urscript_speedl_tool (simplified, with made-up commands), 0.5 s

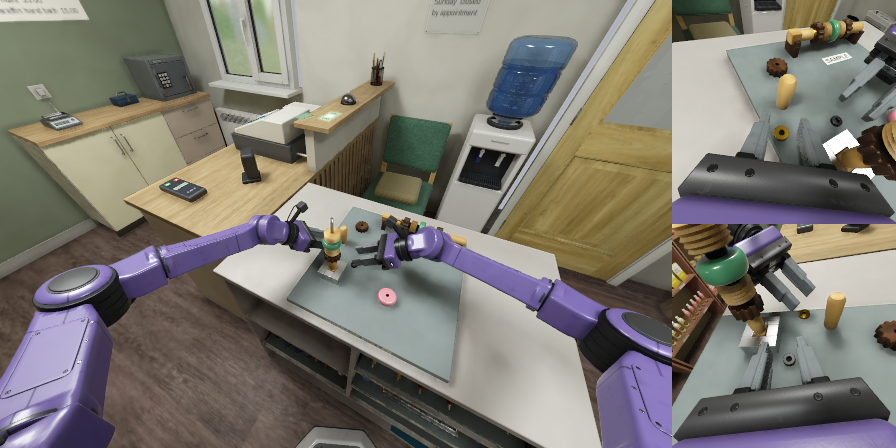R 69 534 434, -83 50 24, 28 1 96, 36. L -35 542 507, 73 58 37, 46 0 -89, 39. Base. Camera 607, 0 68 73, 100 0 0

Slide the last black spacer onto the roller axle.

right: speedl(in_tool([-0.009, 0.002, 0.010, 0.02, 0.01, -0.02]), a=5)
right: rq_move(158)
left: speedl(in_tool([0.000, 0.000, 0.000, 0.00, 0.00, 0.00]), a=5)
left: rq_move(149)
set_base([0.000, 0.000, 0.000])
